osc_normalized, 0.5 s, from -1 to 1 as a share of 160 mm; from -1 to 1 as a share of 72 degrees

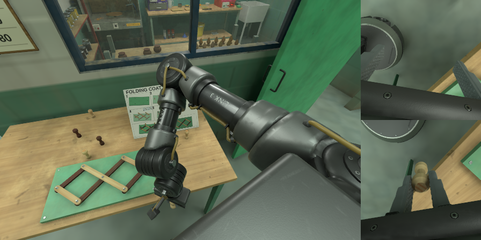R 277 -110 146, 1 0 -100, 82 58 1, 25. L 322 453 165, 1 0 -100, 99 13 1, 110. Base. Camera 106 -38 771, 59 -36 -72, -52 -85 0

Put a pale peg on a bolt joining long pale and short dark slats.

[0.001, -0.009, -0.001, 0.000, 0.000, 0.000, 1.00, 0.007, -0.005, 0.002, 0.000, 0.000, 0.000, -1.00, 0.010, 0.007, 0.068]
